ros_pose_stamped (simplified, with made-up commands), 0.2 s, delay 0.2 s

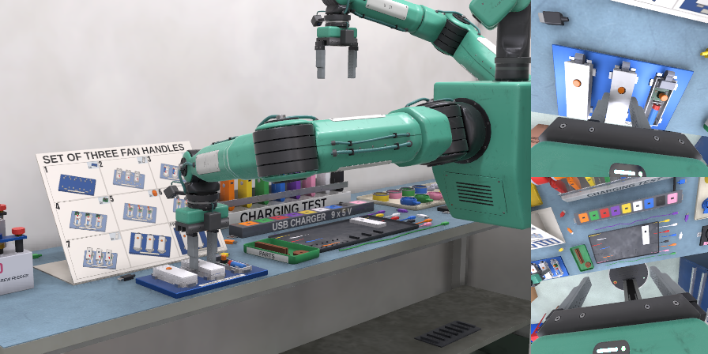R 536 36 1236, 0 0 -100, 0 -100 0, 110. L 449 555 839, 1 0 -100, 1 -100 0, 37. Base. Camera -766 1496 1255, 73 -67 -15, -68 -73 0
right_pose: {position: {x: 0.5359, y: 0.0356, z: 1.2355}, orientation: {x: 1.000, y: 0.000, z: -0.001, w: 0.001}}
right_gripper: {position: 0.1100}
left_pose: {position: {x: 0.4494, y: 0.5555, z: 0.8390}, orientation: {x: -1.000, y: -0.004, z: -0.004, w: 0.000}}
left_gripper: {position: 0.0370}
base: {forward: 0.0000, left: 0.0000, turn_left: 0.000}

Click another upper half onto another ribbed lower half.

right_pose: {position: {x: 0.5355, y: 0.0352, z: 1.2357}, orientation: {x: 1.000, y: 0.000, z: -0.001, w: 0.001}}
left_pose: {position: {x: 0.4491, y: 0.5552, z: 0.8278}, orientation: {x: -1.000, y: -0.004, z: -0.004, w: 0.000}}
left_gripper: {position: 0.0004}
base: {forward: 0.0001, left: 0.0000, turn_left: 0.000}
